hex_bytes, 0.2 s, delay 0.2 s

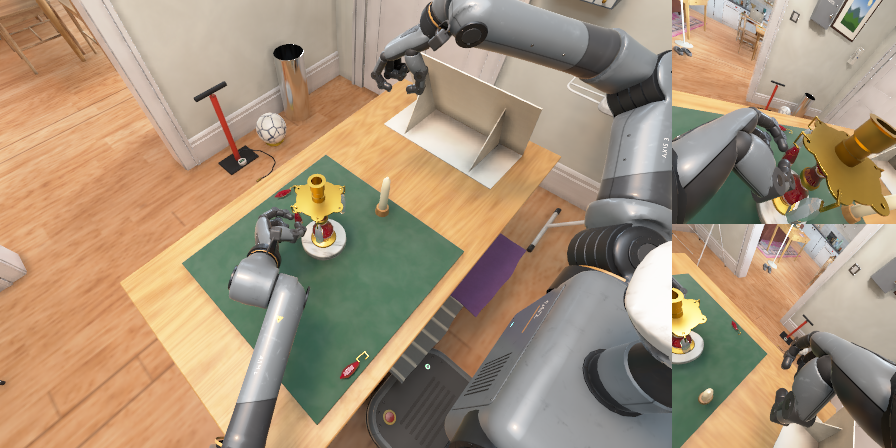R 123 421 601, 11 99 -4, -81 11 57, 16, tips 17 23 107, 26 69 109, 6 44 74, -13 40 66. L -111 612 399, 63 50 59, 74 -16 -65, 4, tips 17 -31 107, 25 -57 109, 6 -44 72, -13 -40 64. Camera 762, -3 84 54, 100 3 0

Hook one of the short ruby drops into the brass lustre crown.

800800800800800800D488008008008008008008008008008008008007F480F80793B838748FFF8008008008008008008008008008007F37F9
